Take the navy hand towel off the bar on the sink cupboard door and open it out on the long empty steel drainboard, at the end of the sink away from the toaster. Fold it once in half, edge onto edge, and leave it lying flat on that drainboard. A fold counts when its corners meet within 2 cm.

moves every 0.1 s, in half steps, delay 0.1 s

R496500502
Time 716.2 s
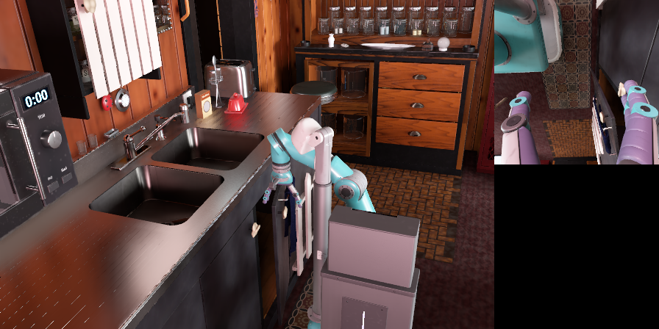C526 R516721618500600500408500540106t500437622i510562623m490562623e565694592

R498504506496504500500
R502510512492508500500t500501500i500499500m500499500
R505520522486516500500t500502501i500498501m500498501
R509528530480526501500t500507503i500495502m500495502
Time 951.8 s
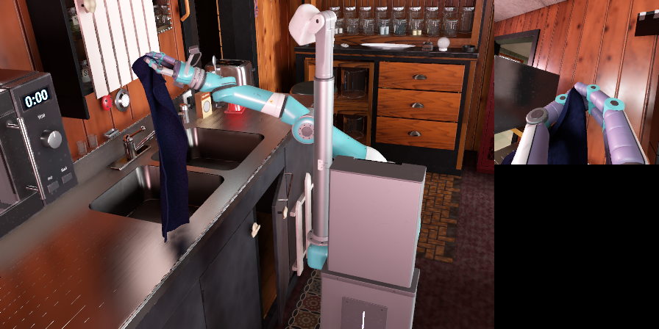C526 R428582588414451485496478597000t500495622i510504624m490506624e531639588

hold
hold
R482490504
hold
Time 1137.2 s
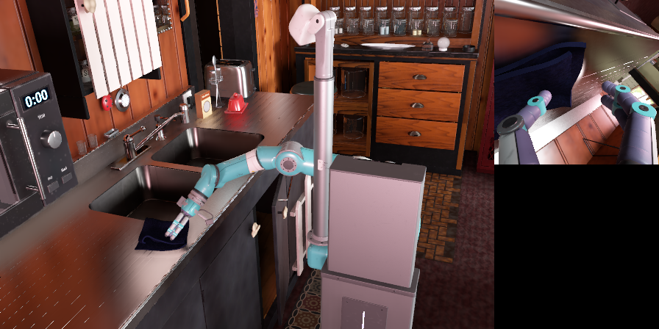C526 R425722579437562453515450415059t500463622i510536623m490536623e519669594

hold
Rt500498500
hold
hold
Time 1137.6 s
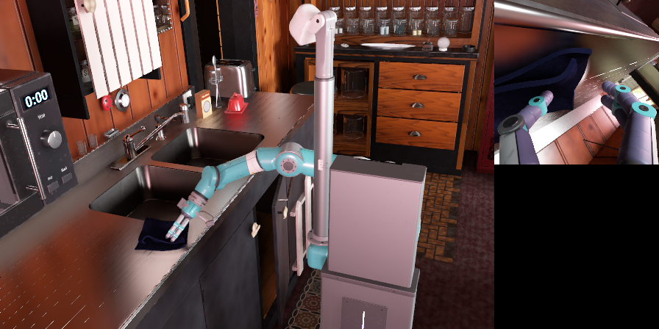C526 R425722580437562453515450415058t500464622i510536623m490536623e519669594

Rt500497500
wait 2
Rt500496501
R488508502502500500500
R488508502510498500500
R488510500520498501500t500496500
R488512498526498503500t500495500
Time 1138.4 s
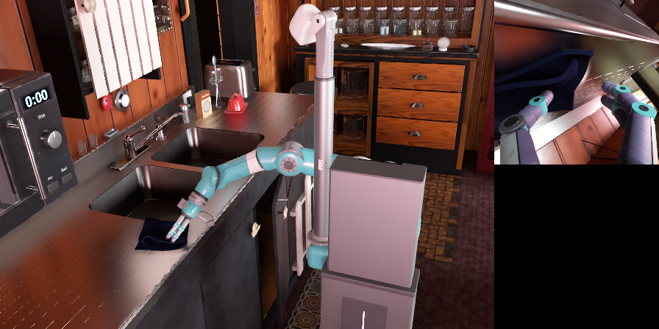C526 R425722579437565457517457411058t500464623i510536623m490536623e519667593

R490514496528498503500
R490514496530498503500
R490514496528498503500t500495500
R490512498524500503500
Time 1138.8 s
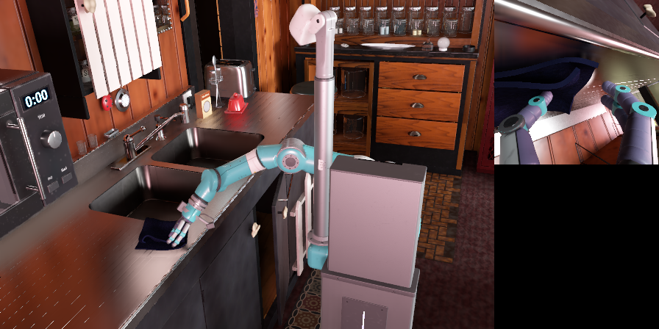C526 R426724578435570470519477405059t500463622i510536623m490536623e519663588

R488510500518500502500t500499500i500499500m500499500
R486508502508502500500t500506500i500495500m500495500
R486506506500506498500t500504500
R486506508498506498500t500505500
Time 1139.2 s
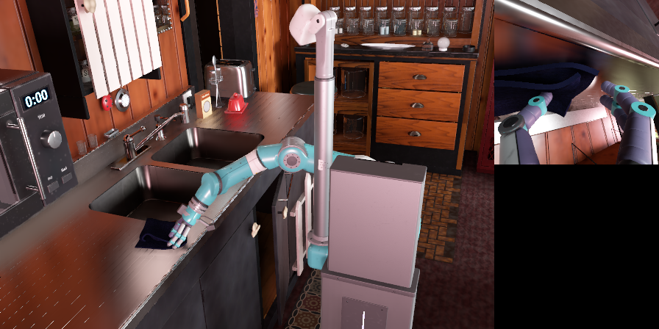C526 R425725579434572477517485403054t500465622i510533623m490533623e519661586

R486506506498506500500t500505500i500495500m500495500
R486506506498506500500t500501500i500499500m500499500
R486506506t500505499i500495499m500495499
R486506506498504498500t500505500i500495500m500495500
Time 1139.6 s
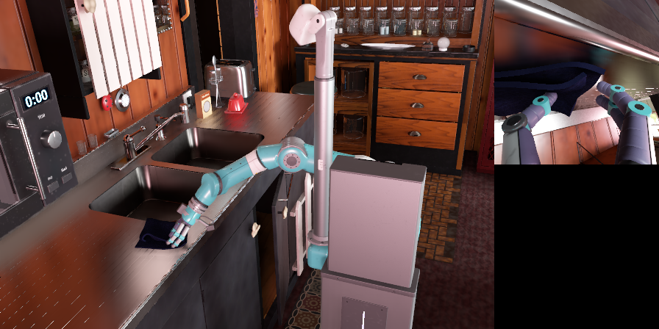C526 R425725580433572479514485402046t500470622i510530623m490530623e519662587

R488506506498506498500t500504500i500497500m500497500
R488506506496506498500t500501500i500498500m500498500
R488506506494506500500t500504500i500495500m500495500
R486506508492504500500
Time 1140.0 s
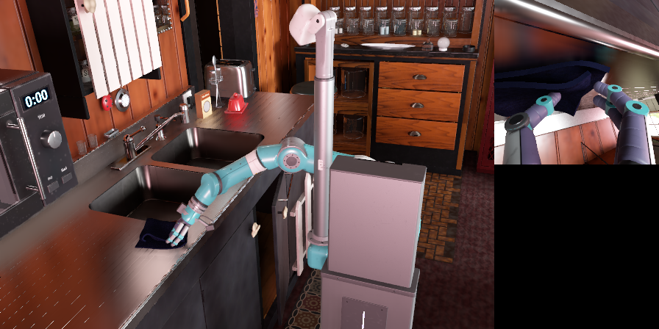C526 R424725582433571481510483402037t500475621i510526623m490526623e519662587

R486506508492504498500t500504501i500495500m500495500
R488506508492502498500t500503501i500495500m500495500
R488504506490502498500t500503501i500495500m500495500
R486506506488500498500t500504500i500495500m500495500
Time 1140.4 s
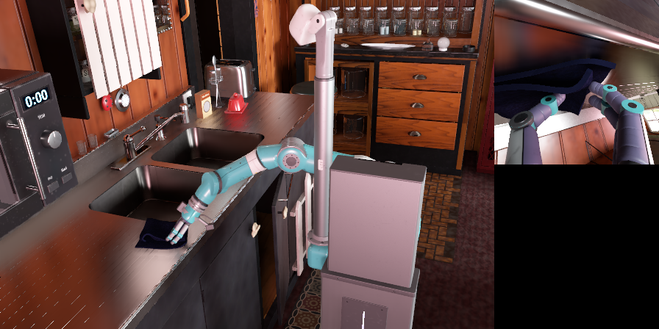C526 R424725583433571479508478403025t500480622i510520623m490520623e519663588

R486506508488500498500t500504500i500495500m500495500
R486506508486502500500t500504500i500495500m500495500
R486508508484502500500t500504500i500494499m500495500
R488508506484500498500t500504500i500493499m500495500
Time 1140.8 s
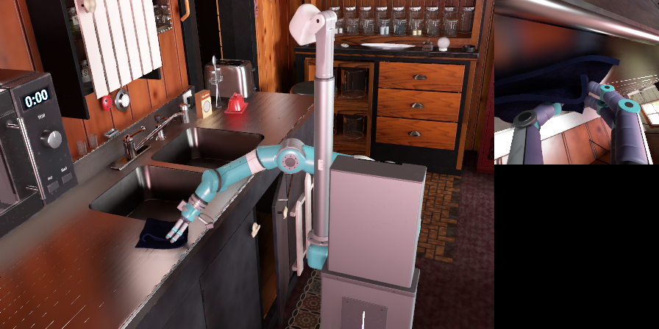C526 R424725585433569473507469405018t500485622i510519624m490514623e519665591

R488506506488500498500m500495500
R486506504t500503501i500498499
Rt500503501
Rt500503499i500494498m500497499
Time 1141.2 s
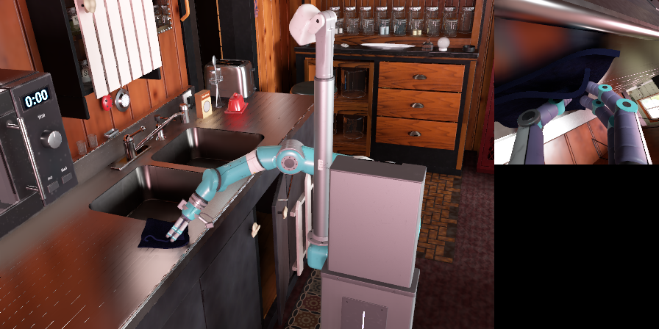C526 R424725585433568470507465407010t500489622i510517624m490509623e519666592

Rt500508497i500488497m500493497
Rt500511494i500485495m500490495
Ri500488496m500491496
Rt500507497m500494498
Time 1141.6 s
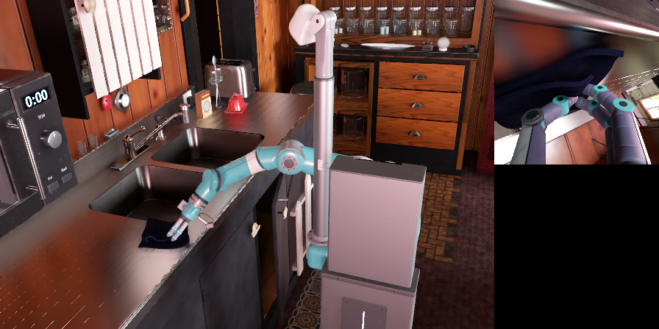C526 R424726585433568470507465407000t500495619i510509622m490502620e519666592

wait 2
Ri500492497
Rt500507497
Rm500496498
Ri500491497
Rm500495498
hold
R488504502498500500500
R488508502
R486508502496498500500
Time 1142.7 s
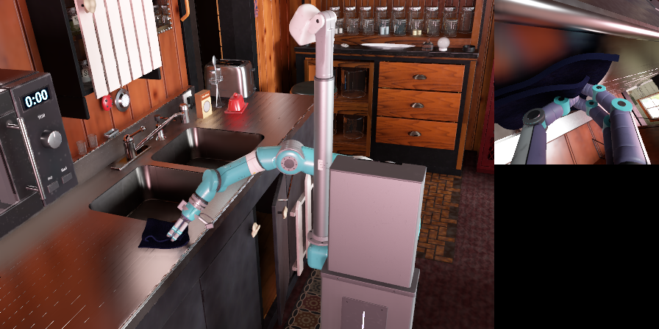C526 R424726585433568469506464407000t500496620i510509622m490501620e519666592

R486508496496496500500
R486508490494496500500
R484508482494494500500
R483506476496492500500
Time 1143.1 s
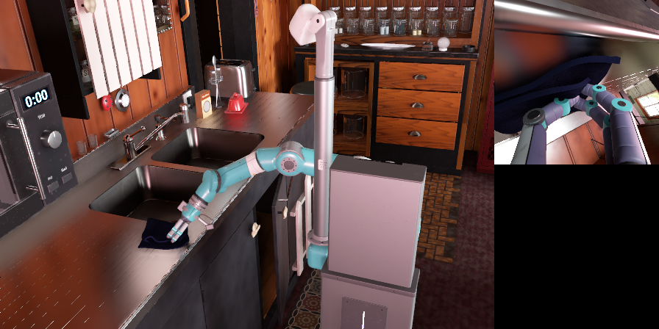C526 R424726583434566465509461408000t500496619i510509622m490501620e518668592

R483508474496492498500
R483508474494494498500
R483506474494494500500
R483506474496492500500t500507497
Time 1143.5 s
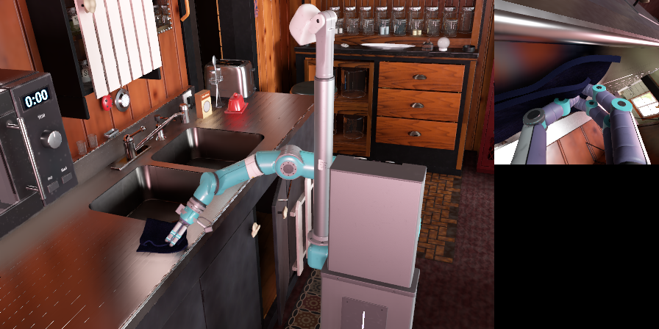C526 R423726577436566460513458410000t500496619i510509622m490501620e518671591

R483508474496492500500
R483508474494492500500
R483508476494494500500
R482508482496494500500
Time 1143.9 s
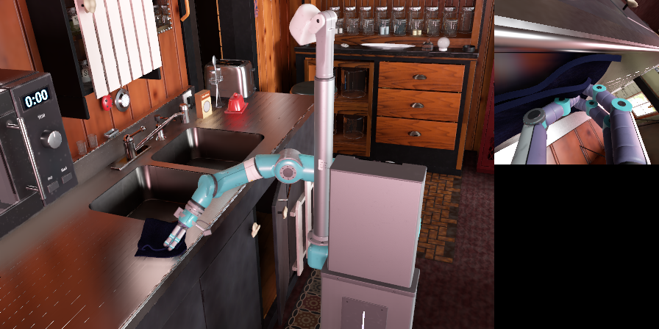C526 R423727572438564456517456412000t500496619i510509622m490501620e517673589

R482508488
hold
hold
Ri500490496
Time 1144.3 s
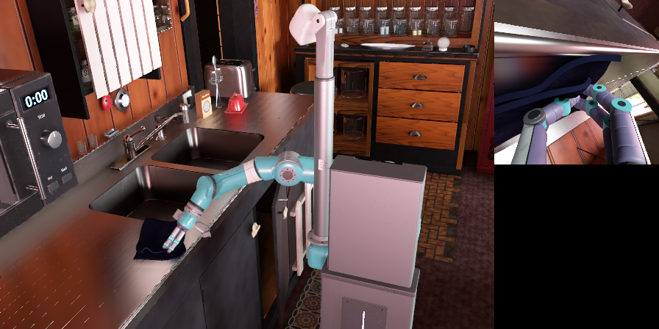C526 R423727570438564454518455413000t500496619i510509622m490501620e517674589

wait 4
R484506498
R490502492496500500500t500505498i500492497m500497499
R494498486494500498500t500499500i500497499m500503501
R492496488494500498500t500490502i500504500m500512502
R490498492494500498500m500511502
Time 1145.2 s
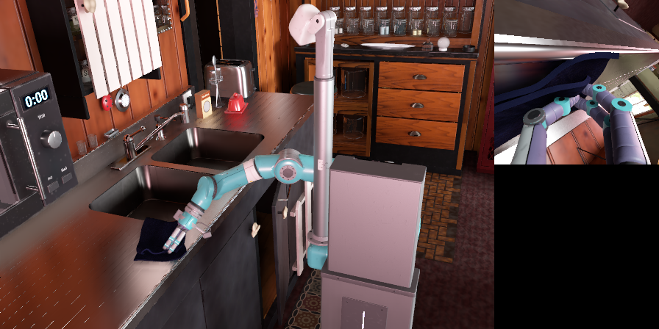C526 R424726568438563453517452414000t500494620i510510623m490505621e517671588

R488500498494502500500t500485503i500510501m500513502
R486500500494502500500i500505501m500506501
R486500500494502498500t500484501i500507500m500509500
R486502500494502498500t500487501i500503500m500504500
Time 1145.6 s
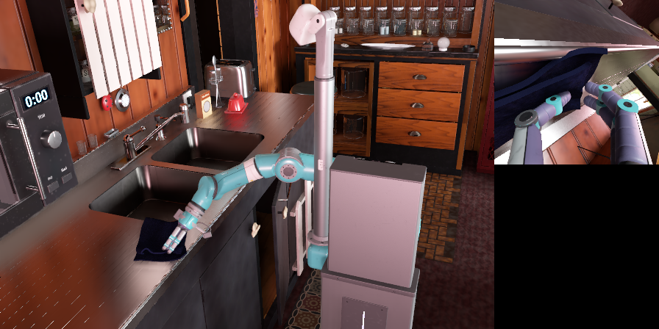C526 R424724567438561451516449416019t500483621i510517623m490516623e517671588

R488502500494500498500t500483501i500506500m500508500
R488502500494500498500t500485501m500505500
R488504500t500483501i500507500m500507500
R488504498t500484501m500505500
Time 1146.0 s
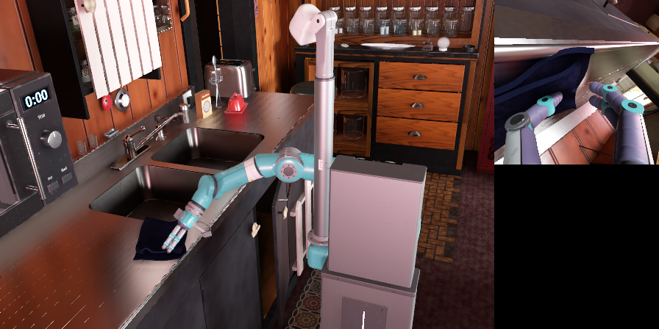C526 R424723566438560450515446417035t500474621i510523623m490523623e517670588

R488504498t500483500i500506500m500506500
R488506498t500483500i500505500m500505500
R486506498t500483500i500506500m500506500
R486506498t500483500i500506500m500506500
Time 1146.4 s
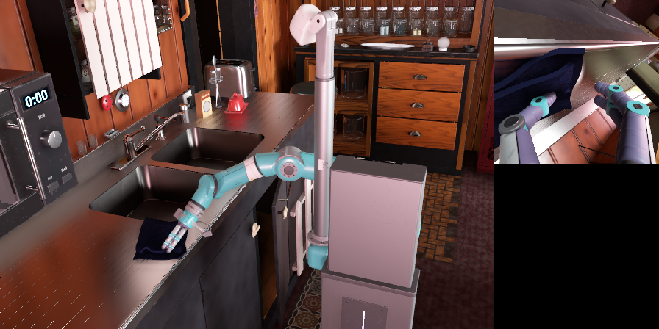C526 R424722565438560450515446417049t500466621i510529623m490529623e517669587

R488506498t500483499i500505500m500505500
R488506498t500483499i500505500m500505500
R488508498t500483499i500505500m500505500
R488508498t500485499
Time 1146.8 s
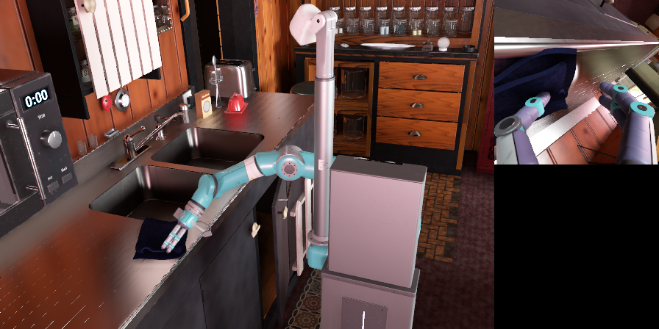C526 R424721564438560450515446417062t500459621i510535623m490535623e518668587

hold
Rt500489499
Rt500490499
Rt500491499
hold
Rt500492500
R488506504i500502500m500501500
R486486504
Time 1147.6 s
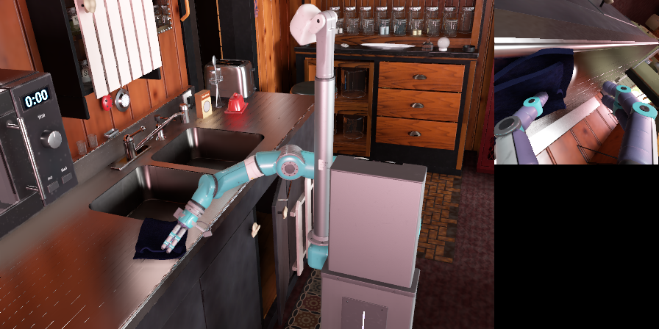C526 R424721564438560450515447417066t500458622i510537623m490537623e518668587

R486466508498502500500i500502500m500502500
R479462535498508502500m500502500
R476474561498512502500t500503500i500502500m500503500
R476500561500514504500t500507501
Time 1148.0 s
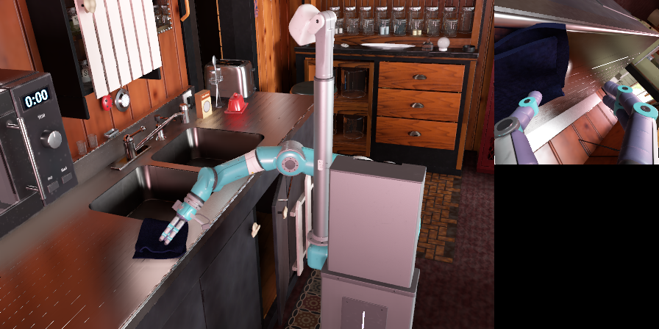C526 R423714570435559453511446417074t500451622i510539623m490539623e519665589

R477522541502512504500i500502500m500502500
R481536520t500504500i500502500
R486538506m500501500
R488528502
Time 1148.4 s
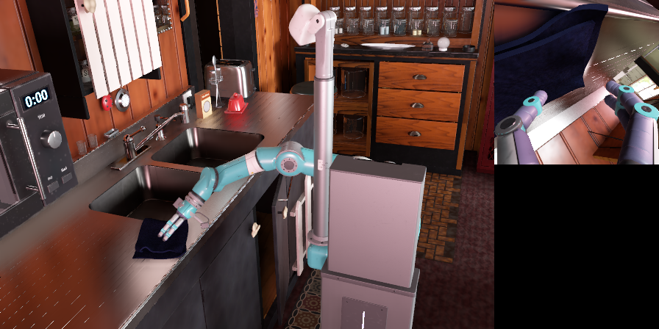C526 R421720576431559457508447416070t500457622i510541623m490541623e518668591

hold
R488506502500500500500
hold
hold
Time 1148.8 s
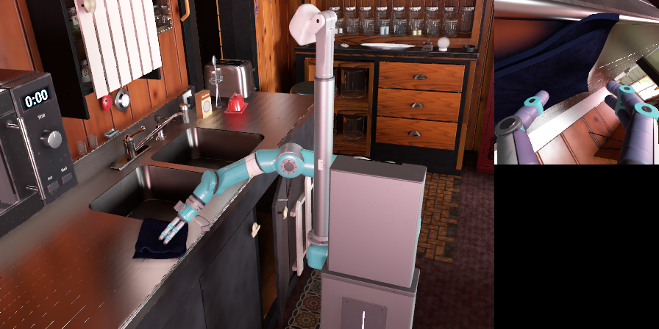C526 R421721576431558457508448415068t500459622i510542623m490541623e518668591

Rt500497501
Rt500496501i500501500m500502500
Rt500495500
R488506502t500494500i500502500m500503500
R488506506500500498500t500493500i500502500
R490506512504500498500t500491499i500504500m500503500
R492508516506500498500t500490499i500503500
